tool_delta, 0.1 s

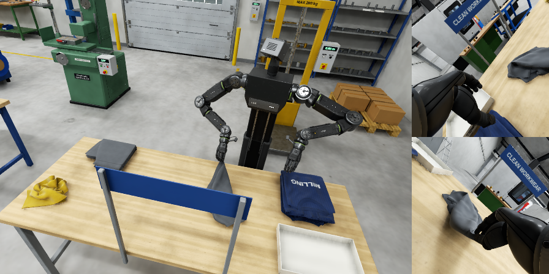R 181 1024 1164, -6 95 -30, -20 -30 -93, 0, tips 13 38 102, 17 49 106, 3 47 104, -11 43 102, -23 44 92. L 523 871 962, -9 99 -14, 52 17 83, 59, tips 13 -3 104, 18 -75 105, 3 -75 105, -11 -76 102, -23 -78 91. Base. Camera 1155, 4 58 81, 100 -7 0

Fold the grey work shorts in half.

R500467506503500500500t502514493i500486495m500497498r500500500l500500500 L500500500500500500501t500500500i500500500m500500500r500500500l500500500 B500500500
